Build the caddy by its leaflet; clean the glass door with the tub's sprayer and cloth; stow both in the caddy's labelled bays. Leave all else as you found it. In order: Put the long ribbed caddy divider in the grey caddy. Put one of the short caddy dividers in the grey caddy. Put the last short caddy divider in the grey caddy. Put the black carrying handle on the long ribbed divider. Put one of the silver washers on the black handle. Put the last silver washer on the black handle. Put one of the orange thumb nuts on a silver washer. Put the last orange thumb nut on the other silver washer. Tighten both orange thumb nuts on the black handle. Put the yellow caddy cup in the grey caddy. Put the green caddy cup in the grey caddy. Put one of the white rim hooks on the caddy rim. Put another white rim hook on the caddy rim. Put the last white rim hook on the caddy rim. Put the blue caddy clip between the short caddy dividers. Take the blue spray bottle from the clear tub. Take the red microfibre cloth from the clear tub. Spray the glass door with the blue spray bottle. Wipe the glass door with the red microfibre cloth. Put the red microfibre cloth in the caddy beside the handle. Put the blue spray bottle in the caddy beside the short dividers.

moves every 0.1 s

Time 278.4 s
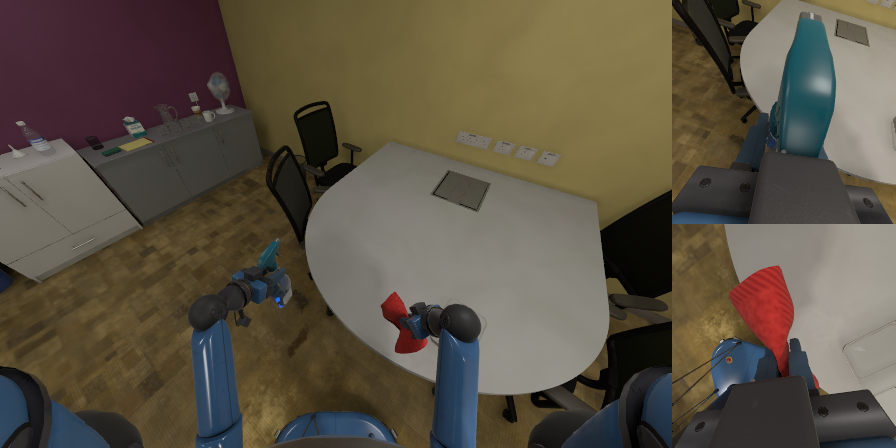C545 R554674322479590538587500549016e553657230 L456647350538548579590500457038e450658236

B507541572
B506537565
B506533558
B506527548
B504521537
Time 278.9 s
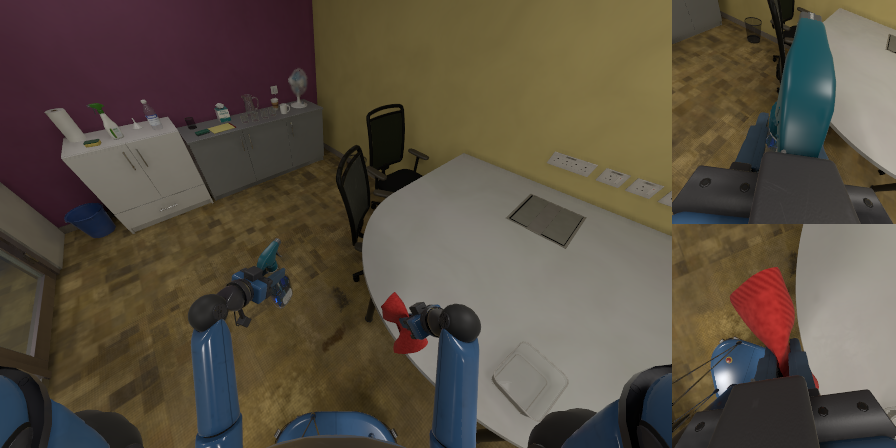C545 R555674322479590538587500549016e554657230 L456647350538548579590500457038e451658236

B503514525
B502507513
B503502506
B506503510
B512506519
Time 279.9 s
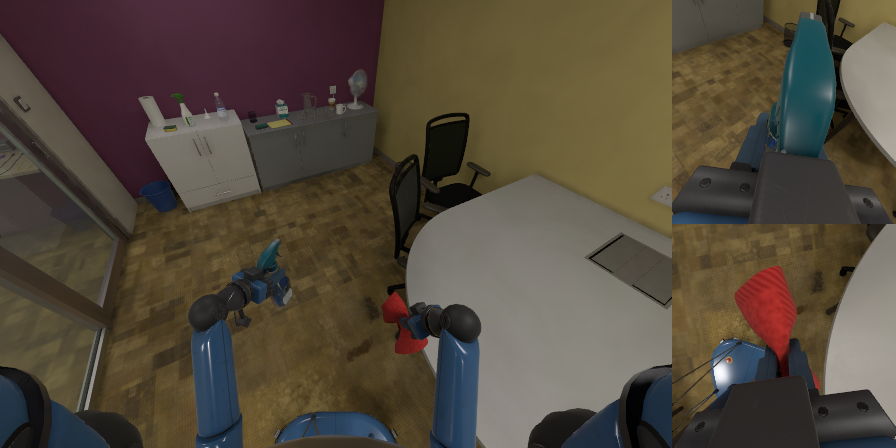C545 R554674322479590538587500549016e553657230 L456647350538548579590500457038e450658236

B536521563
B538522566
B539523569
B540523570
B539523569
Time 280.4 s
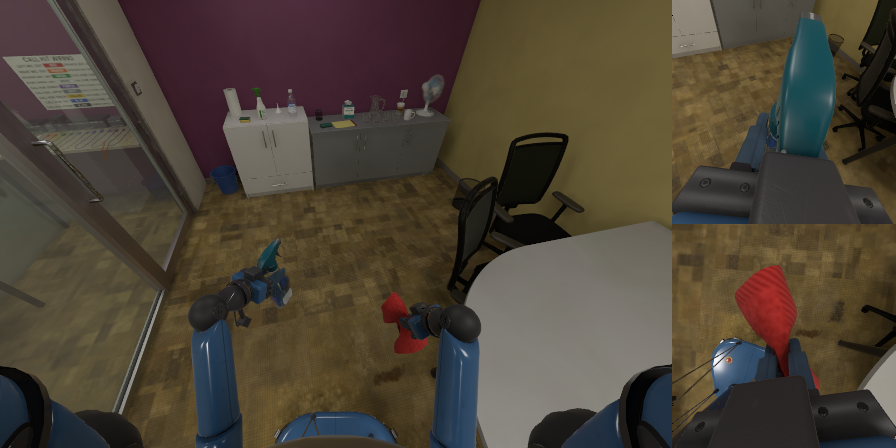C545 R554674322479590538587500549015e553657230 L456647350538548579590500457038e450658235

B538523567
B536521563
B534519559
B531518553
B527516547
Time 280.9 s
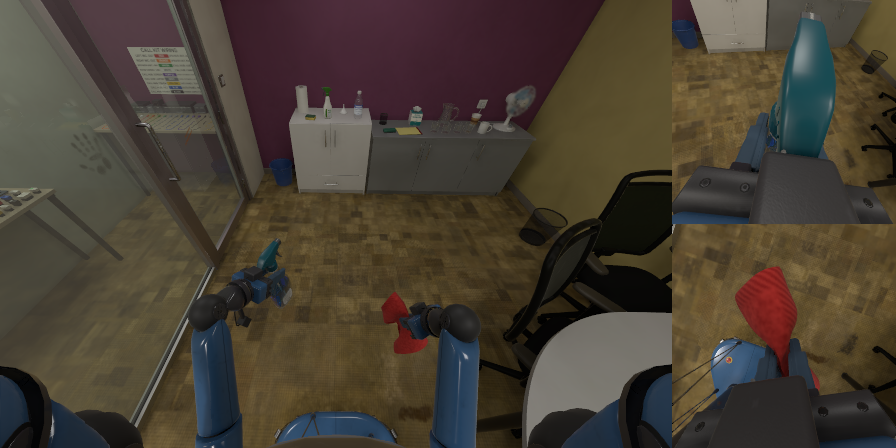C545 R554674322479590538587500549015e553657230 L456647350538548579590500457038e450658235

B523513540
B518509531
B513506522
B507504513
B503501505
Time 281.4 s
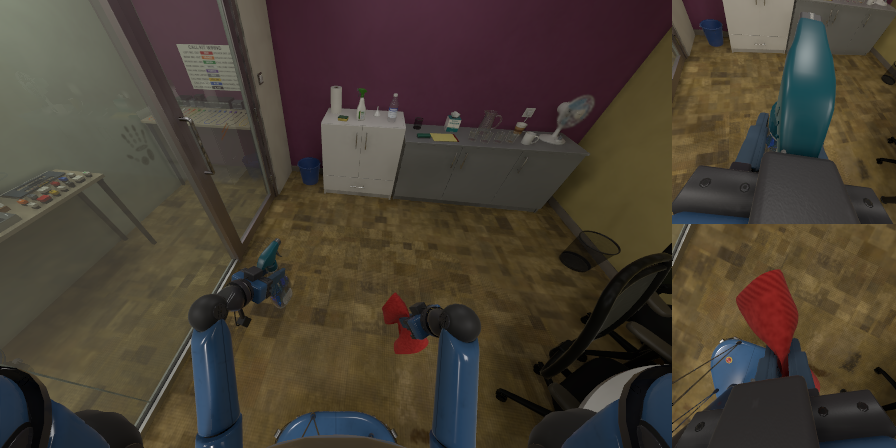C545 R554674322479590538587500549015e553657229 L456648350538548579590500457038e450658235

B504498505
B508496511
B513494518
B519492525
B523491531
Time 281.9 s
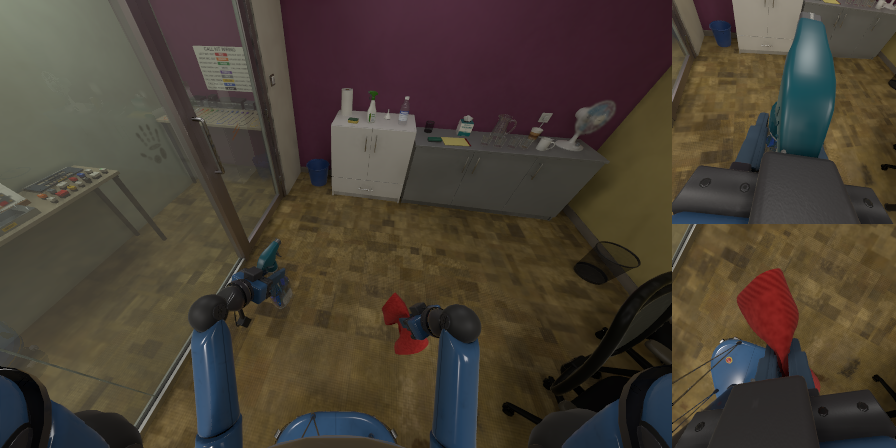C545 R554674323479590538587500549015e553657231 L456647350538548579590500457038e450658237

B527489537
B530488542
B534487547
B537486551
B539484554
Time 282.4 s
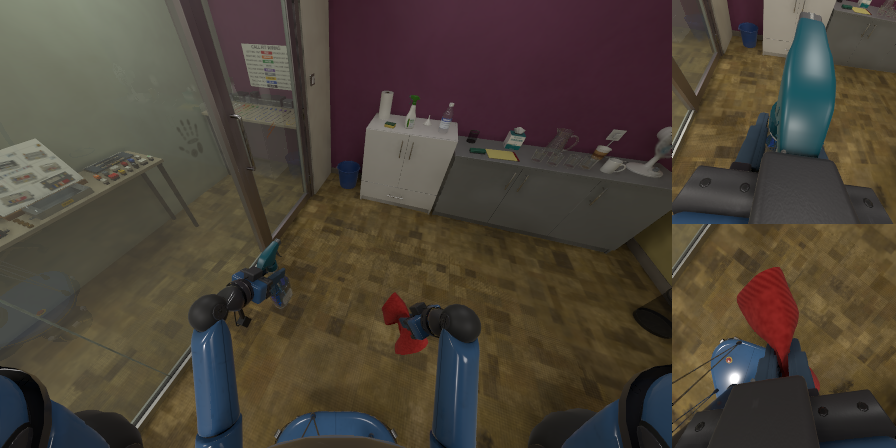C545 R554674323479590538587500549015e553657231 L456647350538548579590500457038e450658237

B540484556
B541484557
B542484558
B542484558
B541484557
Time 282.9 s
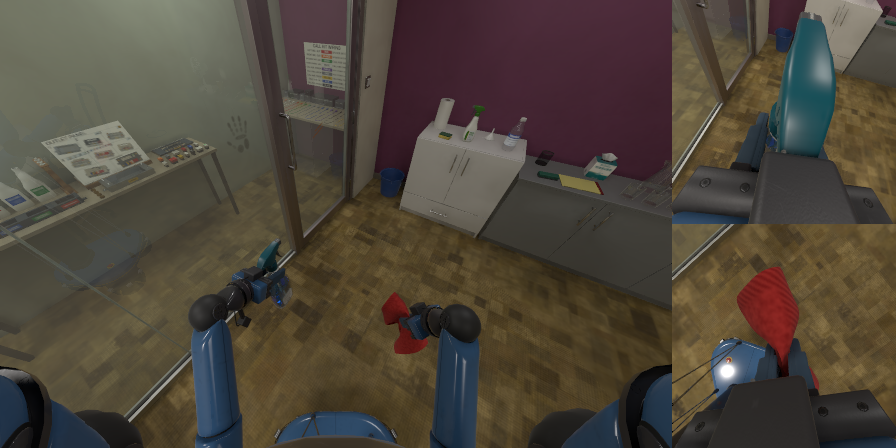C545 R554674323479590538587500549015e553657230 L456647350538548579590500457038e450658236

B539485555
B538486552
B535486548
B532487544
B528489539
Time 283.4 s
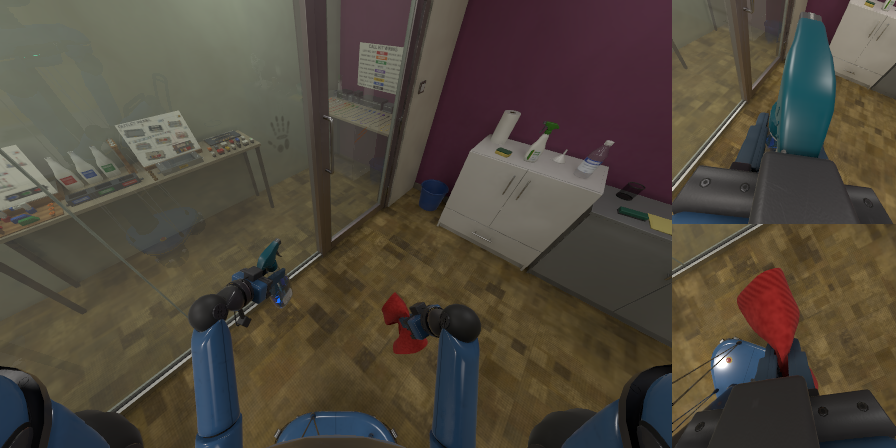C545 R554674322479590538587500549015e553657230 L456647350538548579590500457038e450658235

B524490534
B519491528
B515493521
B511496515
B506498508
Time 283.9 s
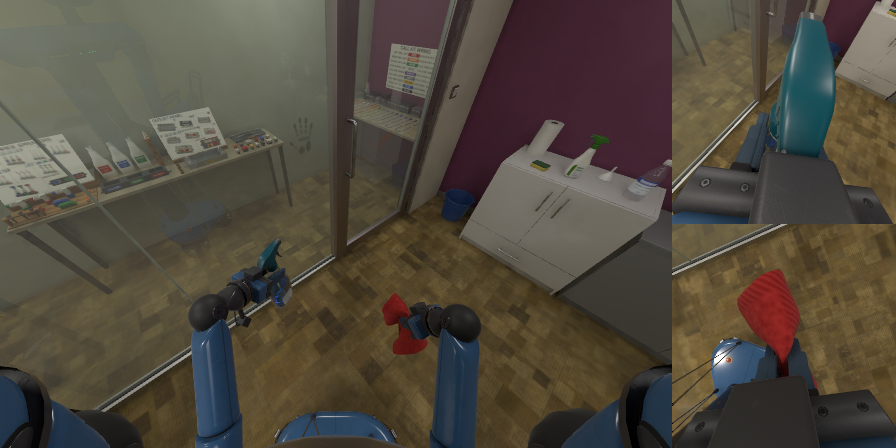C545 R554674322479590538587500549015e553657230 L456647350538548579590500457038e450658235

hold
B502498500
B504495500
B507492500
B510491500
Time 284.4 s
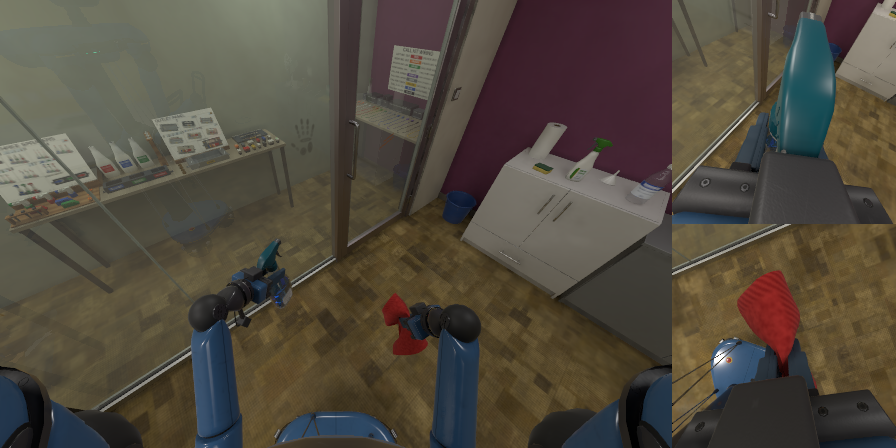C545 R554674323479590538587500549015e554657231 L456647350538548579590500457038e451658237

B513488501
B515486501
B517484501
B519482501
B521479502
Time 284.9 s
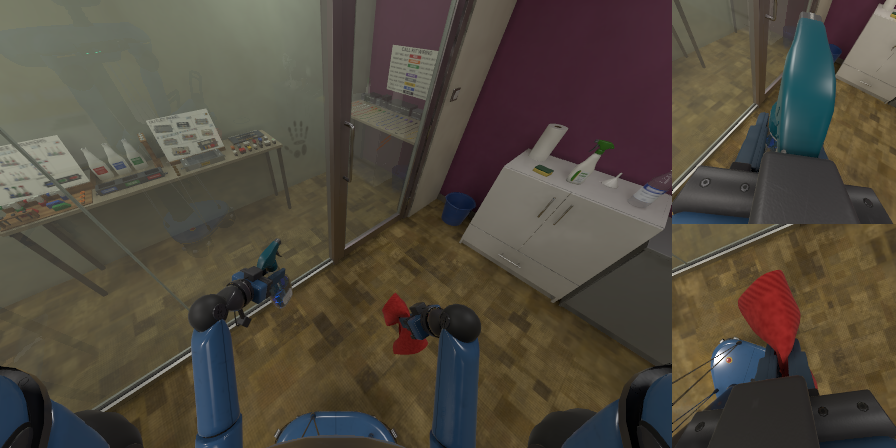C545 R554674323479590538587500549015e553657230 L456647350538548579590500457038e451658236

B524477502
B526475502
B528474502
B530472502
B532470502
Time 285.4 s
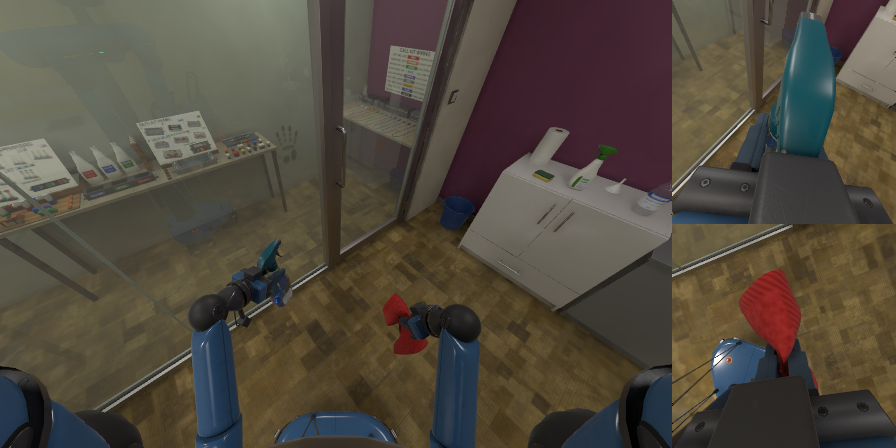C545 R554674322479590538587500549015e553657230 L456647350538548579590500457038e450658236

B533468502
B535467503
B536465503
B538464503
B539463503
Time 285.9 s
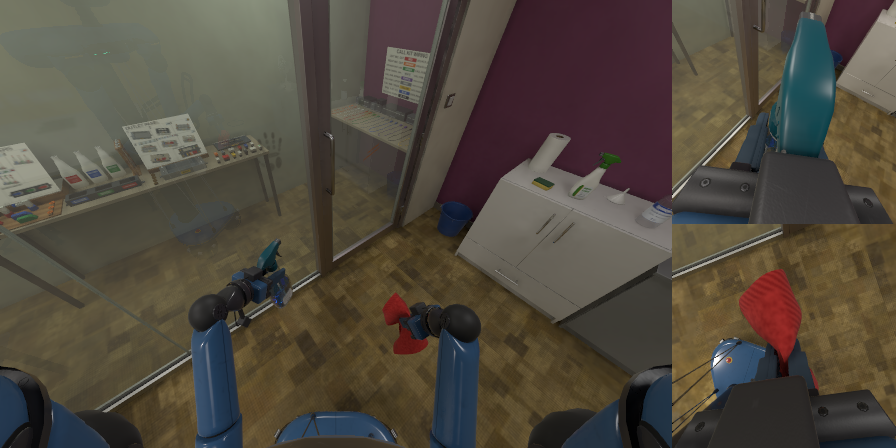C545 R554674323479590538587500549015e553657230 L456647350538548579590500457038e450658236

B540462503
B541461503
B542460503
B543460503
B543459503
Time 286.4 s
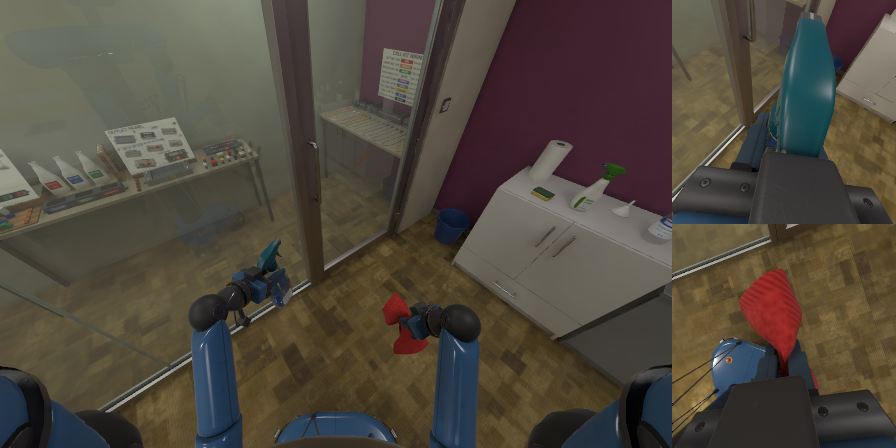C545 R554674323479590538587500549015e553657230 L456647350538548579590500457038e450658236

B544458503
B544458503
B544458503
B544459503
B544459504
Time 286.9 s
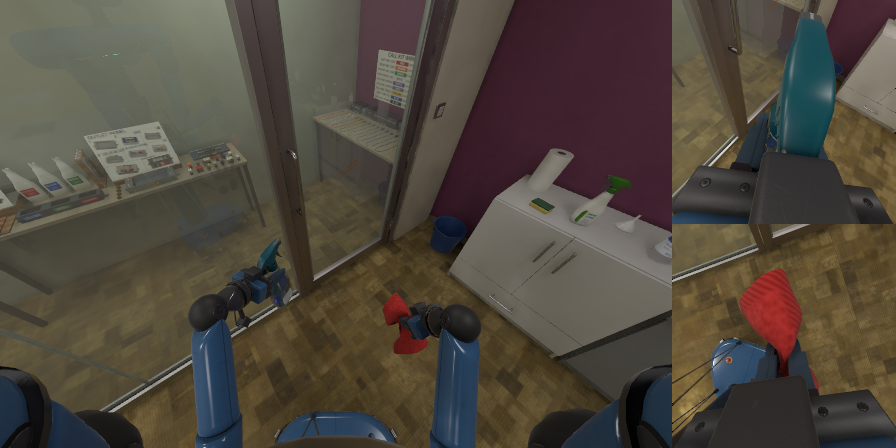C545 R554674322479590538587500549015e553657230 L456647350538548579590500457038e450658236

B543459504
B543459503
B543459503
B542460503
B541461503
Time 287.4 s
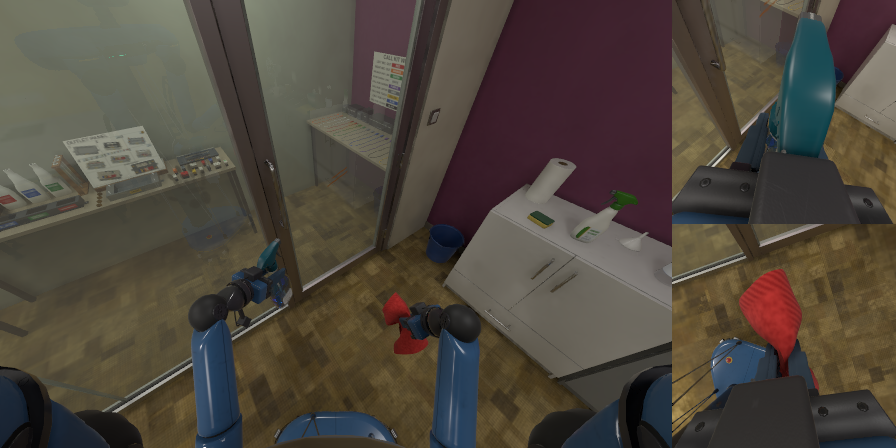C545 R554674322479590538587500549015e553657230 L456647350538548579590500457038e450658236

B540462503
B539463503
B537465502
B536466502
B534467503
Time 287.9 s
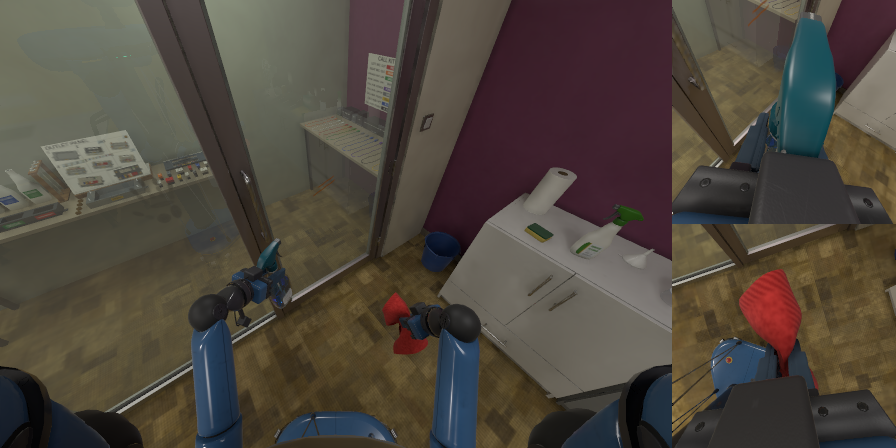C545 R554674322479590538587500549015e553657230 L456647350538548579590500457038e450658236

B533468503
B531470502
B530472502
B527474502
B525476502
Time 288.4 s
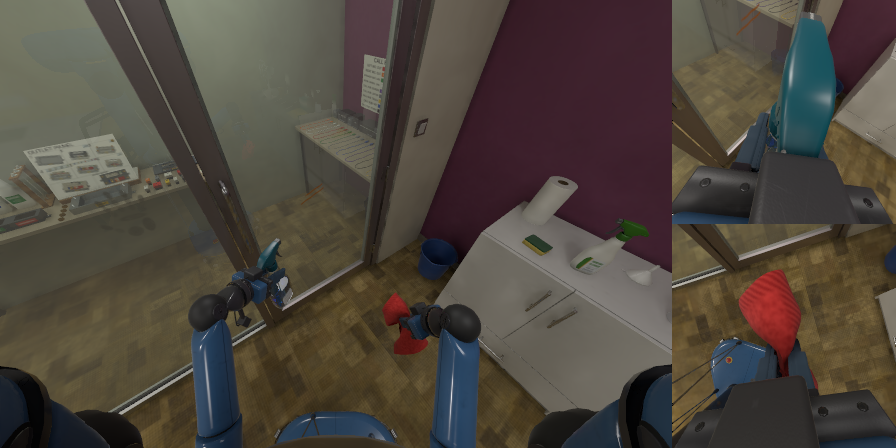C545 R554674322479590538587500549015e553657230 L456647350538548579590500457038e450658235

B523478502
B522480502
B519482501
B516484501
B514486501
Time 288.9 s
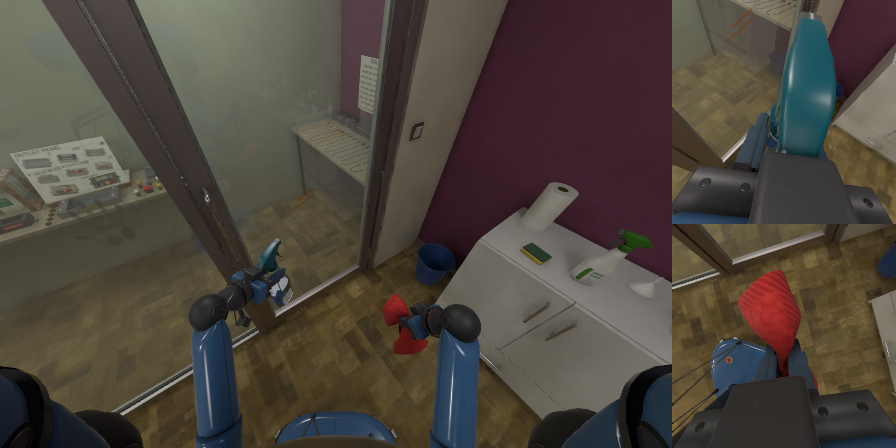C545 R554674322479590538587500549015e553657230 L456647350538548579590500457038e450658235

B512489501
B509492501
B507494500
B504496500
B502498501
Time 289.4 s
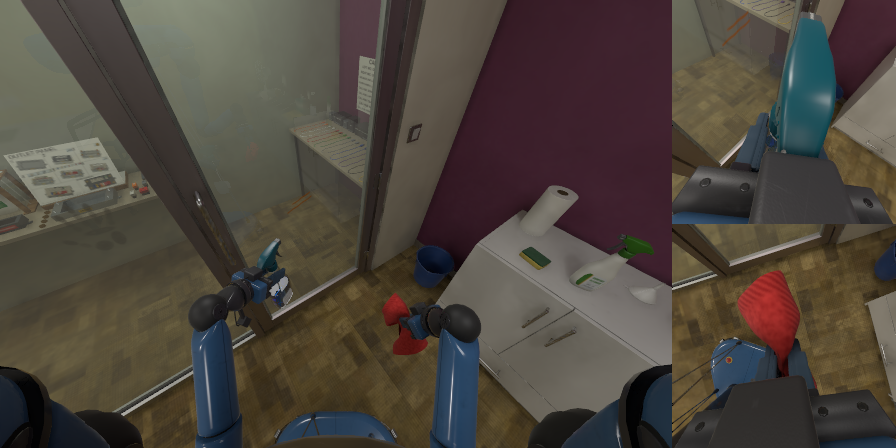C545 R554674322479590538587500549015e553657230 L456647350538548579590500457038e450658235

B502496504
B505490510
B508483519
B512476527
B516469535
